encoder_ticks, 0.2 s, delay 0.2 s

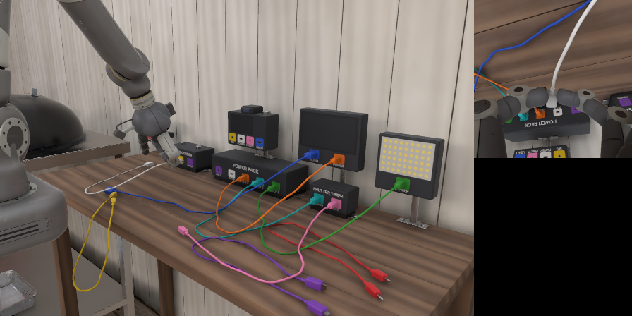R joints -36 5 -23 135 -24 24 -50, 506 69 106, 37 -6 -93, 29 95 6, 9, tips 0 -18 157, 30 126 155, 0 14 160, -30 126 156. Torso joints 718. Base. Camera -116 -783 392, 70 67 -25, 69 -72 0
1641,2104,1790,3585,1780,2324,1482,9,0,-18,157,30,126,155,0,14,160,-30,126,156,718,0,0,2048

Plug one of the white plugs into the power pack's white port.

1827,2179,1874,3545,2050,2257,1036,0,0,-7,151,30,126,155,0,-4,149,-30,126,155,718,0,0,2048
